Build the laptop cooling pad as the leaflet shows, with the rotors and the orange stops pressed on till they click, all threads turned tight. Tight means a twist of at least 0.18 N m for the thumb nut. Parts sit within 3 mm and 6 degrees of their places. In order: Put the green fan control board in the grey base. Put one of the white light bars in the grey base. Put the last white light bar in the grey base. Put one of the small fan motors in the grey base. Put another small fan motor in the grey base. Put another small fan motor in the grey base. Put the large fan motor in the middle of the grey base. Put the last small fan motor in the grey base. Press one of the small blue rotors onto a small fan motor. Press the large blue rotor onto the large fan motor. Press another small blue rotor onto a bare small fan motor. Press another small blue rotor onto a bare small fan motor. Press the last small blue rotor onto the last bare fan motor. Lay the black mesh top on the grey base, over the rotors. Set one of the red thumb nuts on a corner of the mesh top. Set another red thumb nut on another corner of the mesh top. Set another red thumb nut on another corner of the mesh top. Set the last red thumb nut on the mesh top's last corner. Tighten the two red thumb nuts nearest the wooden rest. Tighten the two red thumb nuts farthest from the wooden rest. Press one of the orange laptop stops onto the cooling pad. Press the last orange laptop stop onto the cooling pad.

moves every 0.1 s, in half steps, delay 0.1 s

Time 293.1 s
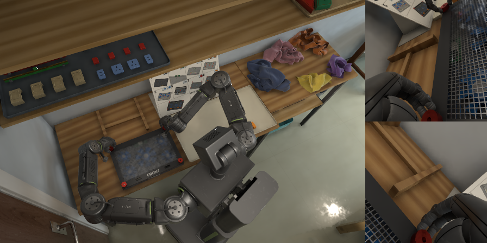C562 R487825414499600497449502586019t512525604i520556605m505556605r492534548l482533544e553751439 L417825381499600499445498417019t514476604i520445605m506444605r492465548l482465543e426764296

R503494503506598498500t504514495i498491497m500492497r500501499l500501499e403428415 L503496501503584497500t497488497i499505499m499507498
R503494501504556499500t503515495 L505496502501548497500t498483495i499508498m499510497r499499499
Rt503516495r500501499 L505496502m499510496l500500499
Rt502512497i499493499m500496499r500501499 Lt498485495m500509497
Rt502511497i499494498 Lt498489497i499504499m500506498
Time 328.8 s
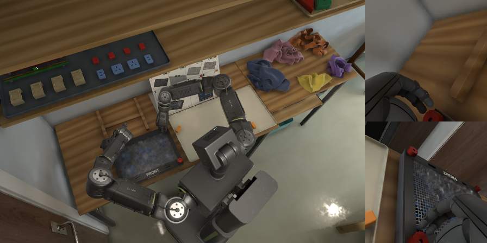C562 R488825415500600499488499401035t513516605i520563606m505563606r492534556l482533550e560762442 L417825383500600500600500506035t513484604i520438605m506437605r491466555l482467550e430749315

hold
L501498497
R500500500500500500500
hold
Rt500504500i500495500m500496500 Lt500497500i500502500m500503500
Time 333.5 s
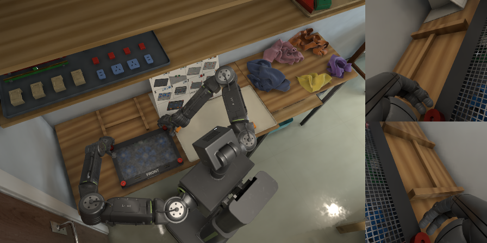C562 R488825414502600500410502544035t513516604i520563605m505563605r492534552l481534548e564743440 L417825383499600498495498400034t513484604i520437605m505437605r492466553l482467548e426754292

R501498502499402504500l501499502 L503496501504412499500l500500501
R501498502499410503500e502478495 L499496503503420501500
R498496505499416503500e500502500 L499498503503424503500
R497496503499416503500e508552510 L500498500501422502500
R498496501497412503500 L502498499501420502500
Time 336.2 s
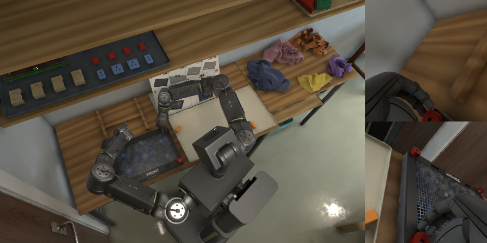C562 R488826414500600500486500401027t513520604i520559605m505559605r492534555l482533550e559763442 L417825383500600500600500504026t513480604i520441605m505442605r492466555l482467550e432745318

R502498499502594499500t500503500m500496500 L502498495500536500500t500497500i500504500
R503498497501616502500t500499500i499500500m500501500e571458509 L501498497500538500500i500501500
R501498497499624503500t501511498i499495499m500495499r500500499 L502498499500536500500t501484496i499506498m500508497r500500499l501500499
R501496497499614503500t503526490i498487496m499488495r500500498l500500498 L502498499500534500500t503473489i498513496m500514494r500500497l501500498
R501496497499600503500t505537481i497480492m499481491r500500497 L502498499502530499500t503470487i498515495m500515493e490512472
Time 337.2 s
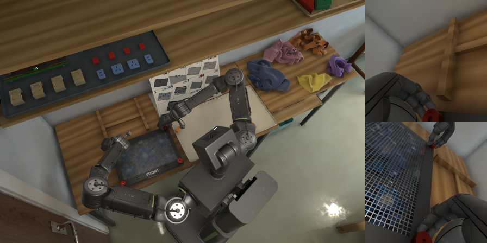C562 R488826414503600500400503501017t511525604i519554605m505555605r492533551l483533546e574752443 L417825383500600500590500456017t513475604i520445605m505446605r492466551l482467546e428748306

R498496501501630504500t502510497i500495499m500494498r500500498e428524495 L501498497500538500500t500493498i499504499m500504498r500500498l500500498
R498496501501630502500t502507498i499497499m500495498r500500498l500501498e393490480 L501498497502538499500t499496499i499503499m500503499r500499498l500500498
R499496498503630501500t502505499i499498500m500497499r499501498e366442462 L501498497502538499500t499497499l500499499
R499496498502628499500r499501499e348398435 L501498497502538499500t499495499i500504499l500499500e499512473
R500496500504630499500t503509498i500497499m500495498r500502500l500501500e348380409 L501498497500538500500t499491498i500506499m500505498r499499500e496520472
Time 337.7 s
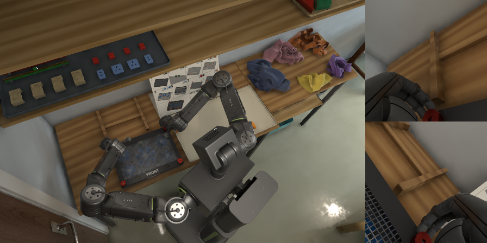C562 R488826414500600498441502581019t511523604i520554605m505556605r492534548l482534544e559754441 L417825383500600500574500433020t514477604i520444605m505445606r492465548l482466544e427750299

R503496501505628496500t503511497i500495498m500493497e363394398 L501498497500538500500t500488497i499507498m500507497r499499499
R503494501506598498500t504511497m500492497r500501499e404434419 L501498497500528500500l500500499
R502494499504556499500t504514496i499494498m499491497r499501499l500501499 Lt499491497m500506498
Rt504518494i498493498m499489496
Rt503518494i498492498 Lt499490497l500499500
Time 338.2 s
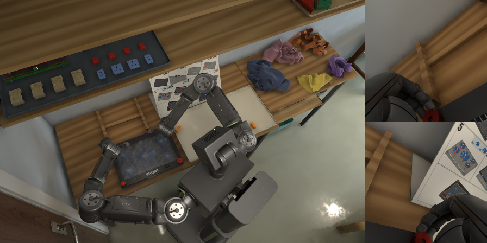C562 R487826414499600500507500600018t513524604i520553605m505556605r491536547l482535543e535736426 L417825383500600500559500419018t514476604i520444605m504446605r491464547l482465543e426752294

R504496499 Lt500488497
Rt501516495 Lt500487496i499508498m501507497
Rt501515496i499493498m500491497
Rt500513496i499494498m500492497
R504496499t500511497i499495499m500493498 L504498499t499489497i500507498m500506498
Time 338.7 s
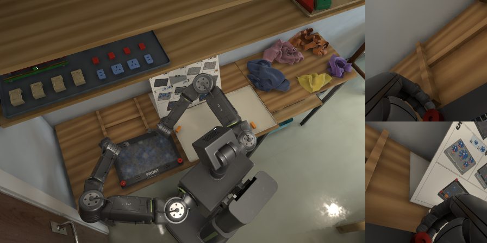C562 R487826414500600500508500600018t514524604i520553605m505556605r491536547l482535543e535736425 L417825383500600500559500419018t513476604i520445605m505446605r491464547l482465543e426752294

R506494498t500508498i500496499m500494498
Rt500507498i500497499m501495498
Rt499505499i500498499m501496498 Lt499491498i499506499
Rt499504499i499499500m500497499r500500501l500499501 L504498499i499505499m499505498
Rr500499502l500499502 Lt499492498
Rt499506499m500496499 Lt499493498i499504499m500504498
Rt500504499m500497499 L504498499500502500500t500496499i499502499m500503499
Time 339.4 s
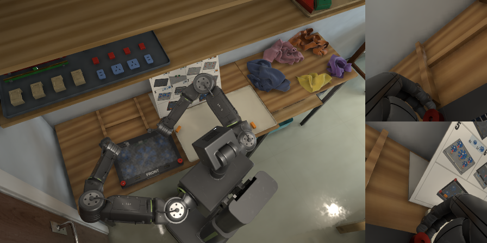C562 R488825414500600500508500600019t513523604i520554606m505556606r491535549l481534544e535736425 L417825383500600500559500419019t513476604i520444605m505446605r491464547l482465543e426752294

R502496499500498500500t500501500i500499500m500499500r500501499l500500499e497490492 Lt500499500i500501500m500501500
R502496499500492500500t500499500i500501500m500501500e495480487 L504496499500508500500t500501500i500499500m500499500
R502494499500482500500t500498500i500502500m500502500e498472484 L502492499501518502500t500502500i500499500m500499500
R502492499500462500500t500498500i500503500m500502500 L502492499501526502500t500502500i500498500m500498500
R503494501500428500500t500497500i500503500m500503500 L502492499502526499500t500503500i500498500m500498500
R504496501500398500500t500494500i500507500m500506500r500500501l501499502e567494540 L502496499500524500500t500506500i500495500m500493500r500500501l500501502
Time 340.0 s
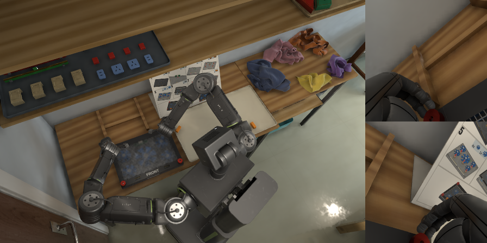C562 R488825414500600500499500600023t513521605i520556606m505558606r491536548l481534544e535732423 L417825383500600500552500414023t513478604i520442606m505443606r491464547l482465543e426752293

R504500499498380501500r500498505l501498503e598526569 L502498499500522500500r500503503l500501503
R503500497498374501500l501499504e627562589 L503498501500522500500r500502505l501502504e501510496
R504500499498372501500r500500503e645588589 L503498501500520500500r500501503l500500503
R504498501501372502500r500500502l500500502e647596574 L502498499500520500500r500500502l500500501
R505498502501372504500m500499500r500500502e630582550 L504498499500520500500r500500502l500500501e499510496
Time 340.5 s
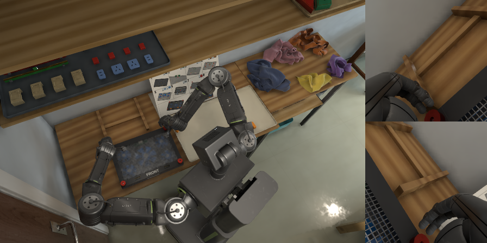C562 R488825414502600499425502567035t513515605i520563606m505564606r491534553l482533547e555738436 L417825383500600500537500407035t513484604i520437606m505436606r491466552l482466547e426752291

R505498502499378504500r500499502l500500501e594554526 L503498497500520500500l500500501
R503498503499390504500l501500501 L501500497500518500500r500500502
R501498502498404505500l501500501e511480496 L499500498500516500500r500500502l500500501
R497496503499414504500e502496499 L500498500500514500500
R495496504499414504500l500500501e508550510 L502498499500514500500
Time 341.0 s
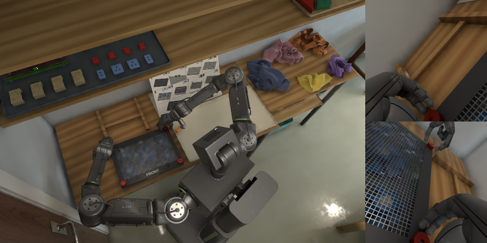C562 R489825414502600501401502486035t513515605i520563606m505563606r491534555l482533549e572746442 L417825383500600500523500403035t513484604i520437606m505436606r491467554l481466548e426754290

R497496503499410503500 L502498499500514500500
R503498501498400501500 L502498499500516500500
R502498499498388501500 L502498499502518499500
R501498497496378501500 L502500499502520499500
R501498496496372501500e416536489 L501500497500520500500
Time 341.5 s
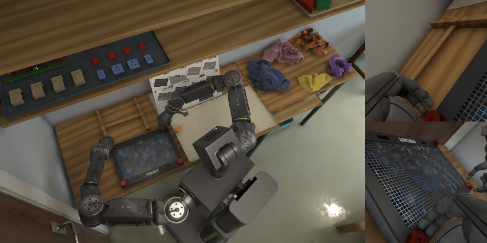C562 R488825415501600502432502427035t513515605i520563606m505563606r491534555l482533550e571758444 L417824383500600500512500401035t513484604i520437606m505436606r491467555l481466549e426755290

R501498496496394501500 L502498499500516500500
R501498496498434501500
R501498497
hold
hold
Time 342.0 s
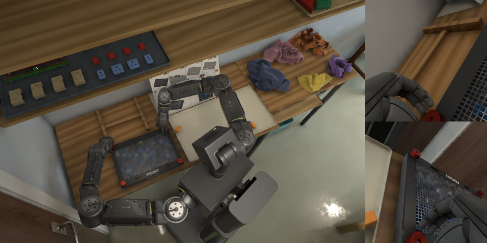C562 R488825414500600499491499400035t513515605i520563606m505563606r491534555l482533550e559763442 L417825383500600500502500400035t513484604i520437606m505436606r491467555l481466549e426756290

hold
hold
hold
R502500499
R500502500
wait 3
